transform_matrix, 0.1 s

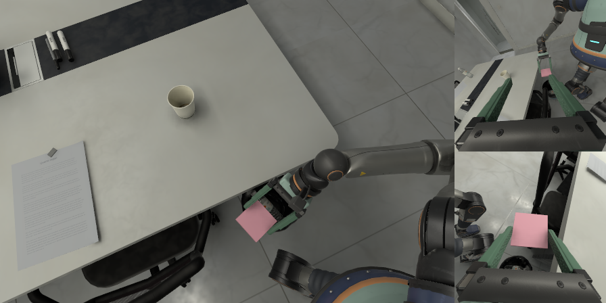R 302 -222 756, 44 55 -71, 88 -43 21, 75. L 440 79 1079, -25 -88 -41, -85 40 -35, 80. Camera 314 -103 1470, 17 -34 -93, -94 -35 -4
right matrix: 0.190 0.875 0.444 0.302 0.712 -0.435 0.552 -0.222 0.676 0.211 -0.706 0.756; gripper: 0.075
left matrix: -0.468 -0.848 -0.247 0.440 -0.259 0.398 -0.880 0.079 0.845 -0.348 -0.406 1.079; gripper: 0.080

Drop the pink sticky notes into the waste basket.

right matrix: 0.273 0.822 0.500 0.279 0.690 -0.530 0.493 -0.221 0.670 0.211 -0.712 0.708; gripper: 0.069
left matrix: -0.468 -0.849 -0.246 0.440 -0.258 0.398 -0.880 0.079 0.845 -0.348 -0.406 1.079
